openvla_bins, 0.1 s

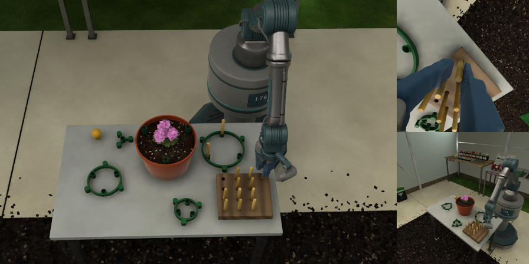R 249 150 1826, -2 58 82, 52 70 -49, 19. Base. Camera 1657, 2 -58 -82

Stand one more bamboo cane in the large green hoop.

128 128 128 128 128 128 1 128 128 128
